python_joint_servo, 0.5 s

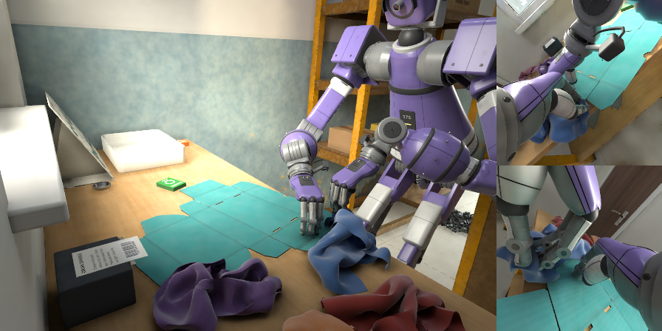R joints 58 15 -46 88 51 -45 -25, 523 88 756, 16 30 -94, 46 82 34, 0, tips 13 50 121, 22 46 124, 4 51 124, -13 51 122. L joints 47 35 -47 131 11 -87 47, 418 83 786, 1 1 -100, -98 20 -1, 0, tips 22 -46 123, 21 -62 126, 9 -54 129, -12 -50 123. Torso joints 385. Base. Camera 1036 560 1155, -53 -78 -33, -83 55 2
right.servo_j([1.017, 0.259, -0.800, 1.541, 0.891, -0.778, -0.429])
right.gripper.move(0.000)
right.move_thumb(0.013, 0.050, 0.121)
right.move_index(0.022, 0.046, 0.124)
right.move_middle(0.004, 0.051, 0.124)
right.move_ring(-0.013, 0.051, 0.122)
left.servo_j([0.828, 0.612, -0.822, 2.281, 0.189, -1.511, 0.815])
left.gripper.move(0.000)
left.move_thumb(0.022, -0.046, 0.123)
left.move_index(0.021, -0.062, 0.126)
left.move_middle(0.009, -0.054, 0.129)
left.move_ring(-0.012, -0.050, 0.123)
torso.move(0.385)
base.move(0.000, 0.000, 0.000)

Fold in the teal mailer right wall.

right.servo_j([1.008, 0.254, -0.813, 1.495, 0.885, -0.766, -0.453])
right.move_thumb(0.018, 0.071, 0.109)
right.move_index(0.019, 0.033, 0.117)
right.move_middle(0.005, 0.042, 0.120)
left.servo_j([0.819, 0.612, -0.825, 2.332, 0.195, -1.550, 0.827])
left.move_thumb(0.019, -0.072, 0.109)
left.move_index(0.020, -0.041, 0.118)
left.move_middle(0.005, -0.037, 0.120)
left.move_ring(-0.011, -0.043, 0.120)
